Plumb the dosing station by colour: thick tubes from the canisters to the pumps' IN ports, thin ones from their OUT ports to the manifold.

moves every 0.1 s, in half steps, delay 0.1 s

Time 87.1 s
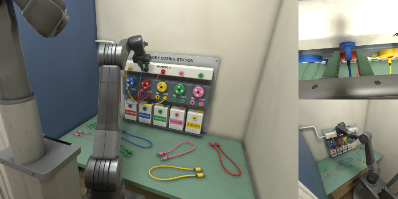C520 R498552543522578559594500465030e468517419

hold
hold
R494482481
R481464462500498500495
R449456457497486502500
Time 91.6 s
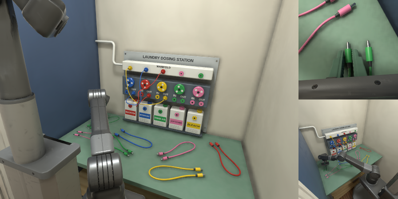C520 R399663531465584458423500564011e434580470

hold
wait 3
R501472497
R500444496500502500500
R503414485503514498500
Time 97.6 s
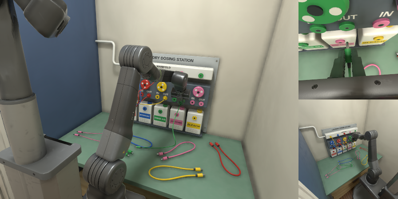C520 R560599511520583552594500465011e491518414

R509498525
R508498523
R505496518
R505498513
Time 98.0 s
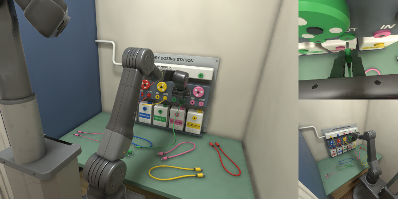C520 R562599516520583552594500465011e493521418

R504498511
R503498510
R500498509
hold
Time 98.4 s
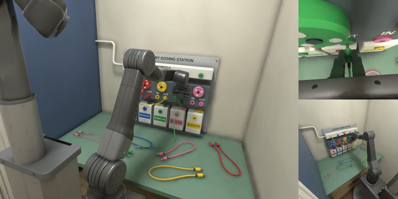C520 R563599517520583552594500465011e494522420

hold
R502498512
R507500521503500498500
R509500529505500497500
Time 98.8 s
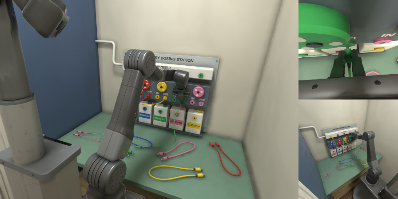C520 R563599519520584551594500465011e494522421

R510500535
R510500535508500498500
R507500526
R504500511505500497500
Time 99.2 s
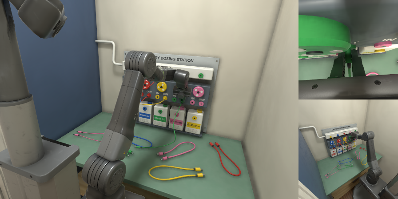C520 R563599520519584551594500465011e495524423

R499498498502500499500
R496498493
R495498491502500499519
R493498492
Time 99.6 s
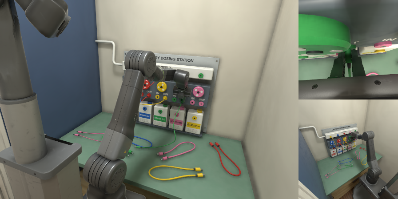C520 R563599520520583552594500465011e494522421

hold
hold
R497496495
hold
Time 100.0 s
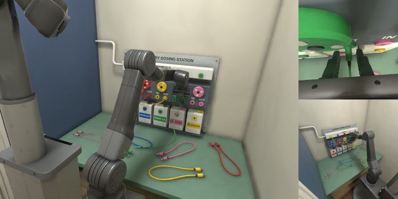C520 R563599519520583552594500465030e494522421

hold
hold
hold
R492482482
R484466463500498500488
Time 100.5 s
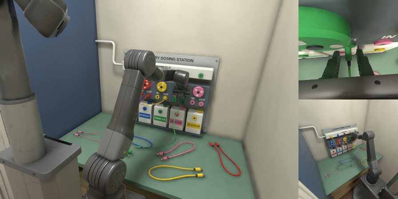C520 R563599519519583552594500465030e493521419

R464462440500486500500
R444470424500470500500
R428494416502452499500
R418524418502438499500
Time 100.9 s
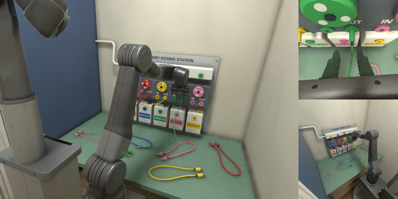C520 R554592505512583555598500480019e487514405

R417548425500432500500
R418562431501428502500
R421574436502428503500
R426582441504428503500
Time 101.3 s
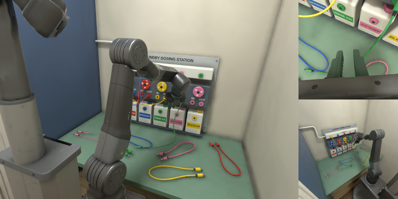C520 R536603489483582555595499530018e487512399

R426584445504428503500
R424586450503428505500
R422588459503428505500
R420588467503428505500
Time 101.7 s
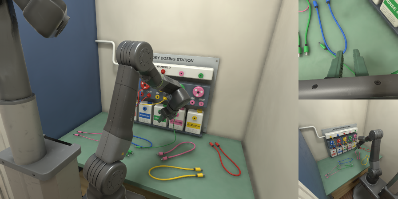C520 R520622478455580540566500575018e493516407

R417586478503428505500
R417586487502430503500
R425584496501442502500
R439578502500458500500
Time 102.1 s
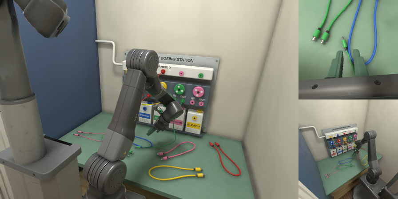C520 R502641474438577513520499598018e497525424

R460562502499476498500
R479542500
R492520498
hold
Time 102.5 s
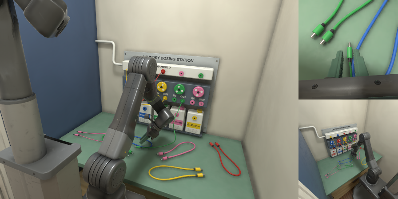C520 R495653474437578503504500600018e497530432

hold
hold
R499500498
R497502499
R491514500500506500500
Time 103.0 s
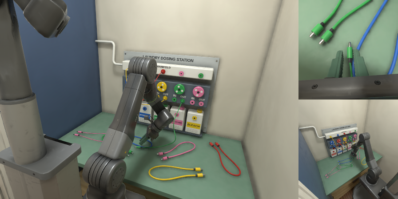C520 R495654474437578503505500600018e497530433

R485526502500512500500
R485530502500510500500
R487526498
R492514490
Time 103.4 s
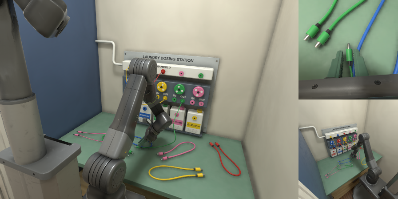C520 R492659475437578507511500599018e497533435

R496504484
R497500483
R498500485
R500504491
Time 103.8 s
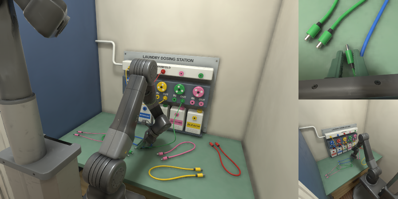C520 R491661472438578507511500599018e498532435

R500508496
R499508498
R500506500500500500482
hold
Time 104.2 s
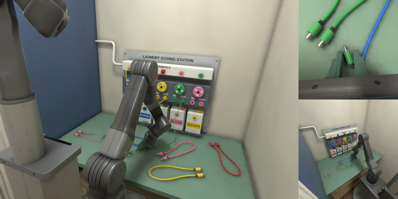C520 R491662471438578507511500599018e498533436

hold
hold
hold
hold
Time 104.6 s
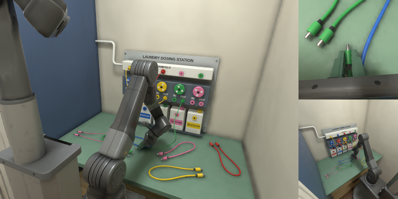C520 R491662472437578507511500599011e498533436

hold
hold
hold
R497472499
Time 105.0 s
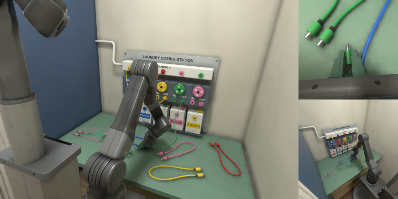C520 R491662472437578507511500599011e498533436

R501442497502502499500
R517414490502516499500
R539396488500532500500
R559390490499544498500
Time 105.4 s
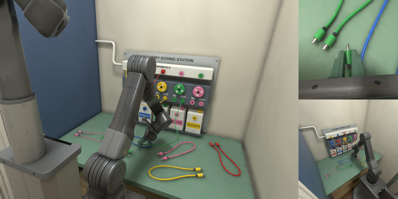C520 R494648471439578513519499598011e494523421

R571392495499550498500
R578396505499552498500
R581400514499552498500
R581402519499550498500
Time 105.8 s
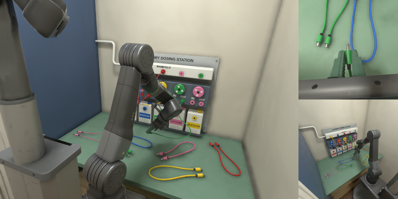C520 R510625471449579533554500584011e490514403

R582404521499550498500
R584404524499550498500
R585404526499552498500
R585402526500552500500
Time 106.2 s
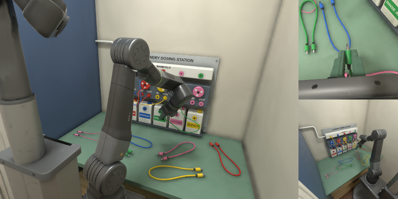C520 R529604476466580549582500558011e486511394

R584402527500550500500
R584404527500550500500
R584404527502552499500
R584404529502552499500
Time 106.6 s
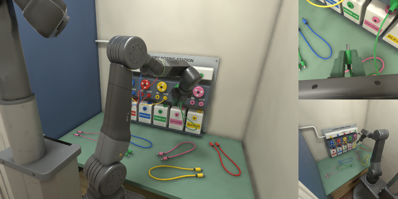C520 R548583481486580558597500523011e485510392

R584404529502550499500
R585408530503548498500
R585410533503546498500
R581422547503542501500
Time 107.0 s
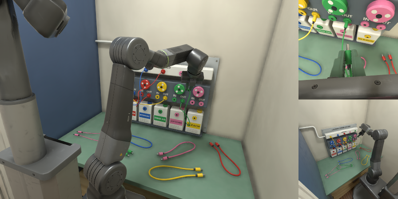C520 R567562488509579560599499486011e489512396

R574438555502536499500
R551468554502522499500
R525492545
R507500526
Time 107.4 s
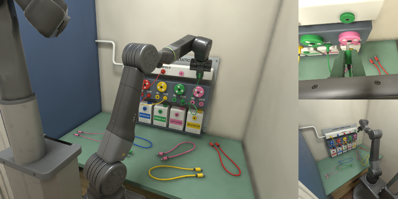C520 R581552499522579557594500465011e497517408

R499500507
hold
hold
hold
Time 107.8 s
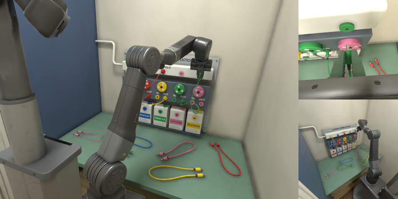C520 R582552501522579558594500465011e497518409

hold
R502496508
R505496518502500499500
R508496523
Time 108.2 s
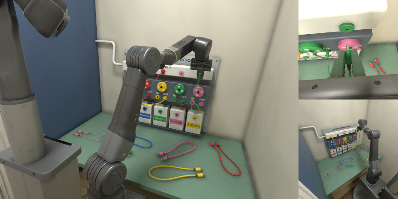C520 R582551503522579558594500465011e499519410

R507496521
R505496518
R503498514
R502498512
